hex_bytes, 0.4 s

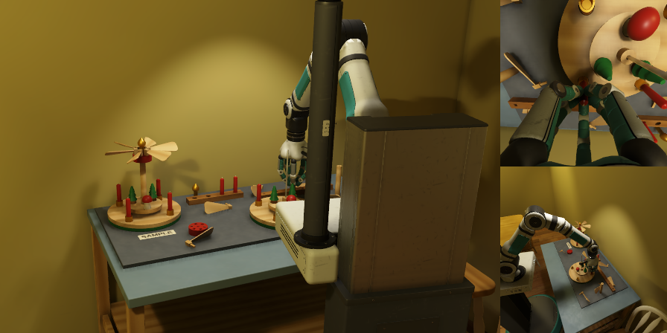R 159 671 1800, 0 100 3, -89 -1 45, 13, tips 0 -14 145, 13 -4 147, 9 12 147, -9 13 146, -14 -4 147. Base. Camera 772, 1 33 95, 100 -2 0

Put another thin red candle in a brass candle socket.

8138CF68782C82F7E3C3F80075A8168B67BD80085787A8067A988481276B7C2804800800800
